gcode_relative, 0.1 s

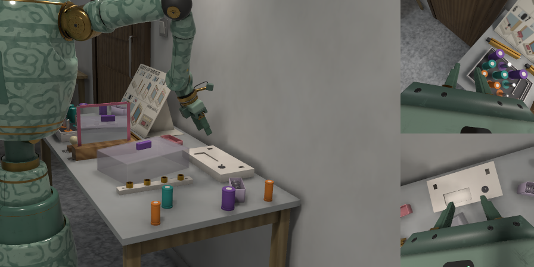R 265 -581 159, 33 -35 -88, -72 -70 1, 60. L 544 292 203, 60 -17 -78, -25 -97 1, 34. Base. Camera -1317 -1070 634, 91 29 -28, 31 -95 3

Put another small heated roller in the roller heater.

T1 G91 G1 X-12.6 Y-22.2 Z-2.7 A-0.3 B-0.4 C-2.9 S60.1
